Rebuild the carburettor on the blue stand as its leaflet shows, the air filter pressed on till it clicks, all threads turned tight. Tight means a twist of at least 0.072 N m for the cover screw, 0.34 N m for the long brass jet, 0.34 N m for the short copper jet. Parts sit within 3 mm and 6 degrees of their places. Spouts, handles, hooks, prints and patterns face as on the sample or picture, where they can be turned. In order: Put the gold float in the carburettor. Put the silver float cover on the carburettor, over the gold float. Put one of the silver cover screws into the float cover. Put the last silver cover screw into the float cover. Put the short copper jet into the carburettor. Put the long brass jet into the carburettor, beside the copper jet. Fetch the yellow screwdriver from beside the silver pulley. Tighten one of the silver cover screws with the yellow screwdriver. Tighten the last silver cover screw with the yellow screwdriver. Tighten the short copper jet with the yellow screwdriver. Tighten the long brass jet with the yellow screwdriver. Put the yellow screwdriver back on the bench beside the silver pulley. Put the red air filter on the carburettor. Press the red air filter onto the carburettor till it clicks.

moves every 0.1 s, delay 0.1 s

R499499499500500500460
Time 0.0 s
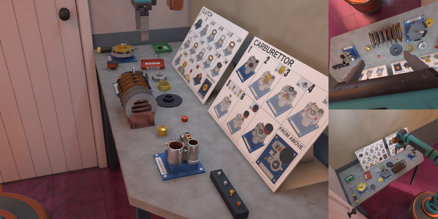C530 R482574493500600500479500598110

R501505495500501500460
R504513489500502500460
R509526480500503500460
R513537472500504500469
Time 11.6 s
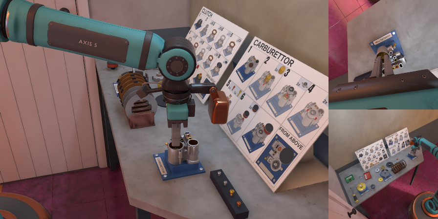C530 R506624421500600500496500600007

R494490564503492494500
R493498570503492493500
R493500572504492493500
R493501572504492493500
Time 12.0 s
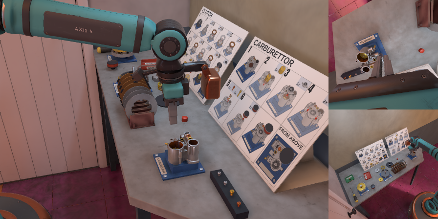C530 R504619440506600503488498599007

R493501572505491493500
R493501572504491493500
R493501573505491493500
R493501573504491493500
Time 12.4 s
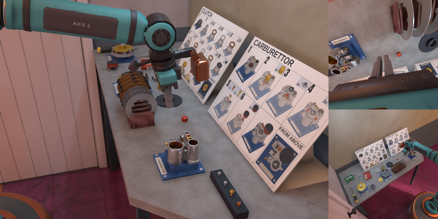C530 R502620464514599508478495597007

R494502573505492493500
R494501572504492493500
R494502572505492493500
R493501572504491493500
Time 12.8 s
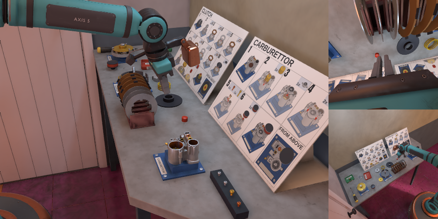C530 R500620489520597514468493594007

R493501572505491493500
R493500572504491493500
R493501572505491493500
R493501573505491493500
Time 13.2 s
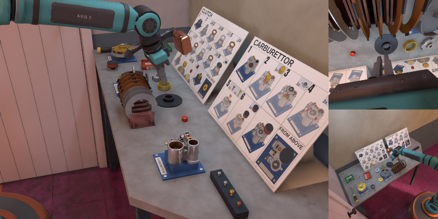C530 R498621513526594521458492590007

R493501573505491493500
R493500572504491493500
R493500572504491493500
R493501572504491493500
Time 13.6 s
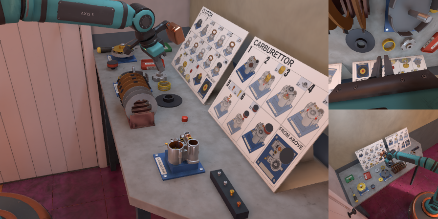C530 R496621537531591528448492585007

R494500572505492492500
R494500572505492492500
R493500572505491493500
R493500572505491493500
